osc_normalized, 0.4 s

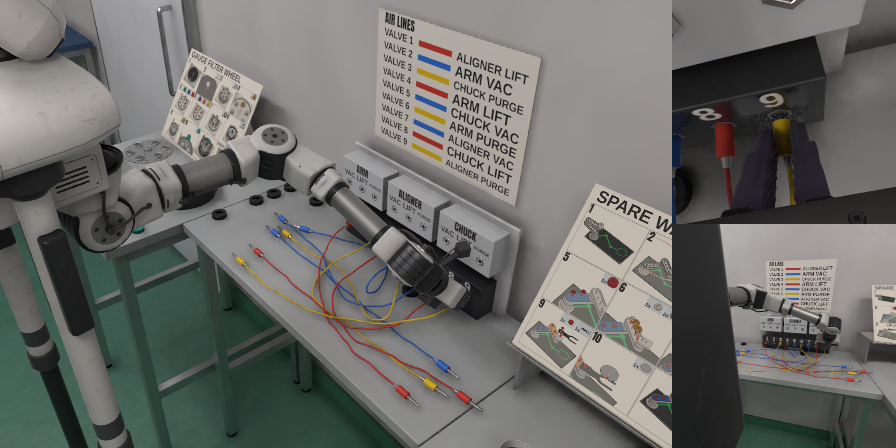R 784 -400 54, 68 -5 -73, -9 -100 -1, 13. Camera -101 -963 917, 57 60 -55, 72 -69 -1

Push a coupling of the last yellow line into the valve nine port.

[0.024, 0.002, -0.004, 0.000, 0.000, 0.000, 1.00]
